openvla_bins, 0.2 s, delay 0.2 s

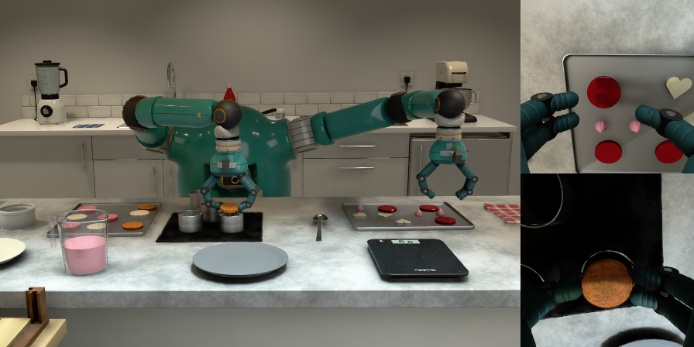R -74 89 1488, 2 98 20, 99 1 -14, 44, tips 0 -32 130, 12 29 131, -12 29 130. L 466 59 1523, 1 98 20, -100 1 4, 54, tips 0 36 133, 12 -35 134, -12 -35 134. Base. Camera 448, -1 -98 -21

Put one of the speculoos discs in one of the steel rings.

128 128 128 128 128 128 85 128 128 128 128 128 128 128 128 128 128 128 128 128 128 128 109 128 128 128 128 128 128 128 128 128 128 128 128
